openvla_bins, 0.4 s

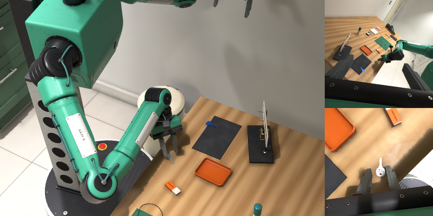R 29 154 1881, 21 90 38, -92 32 -24, 31. L 248 -359 1897, -20 88 -43, -94 -29 -15, 110. Camera 1473, -5 -70 -71

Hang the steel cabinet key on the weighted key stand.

128 132 129 129 147 147 71 128 128 128 128 128 128 255
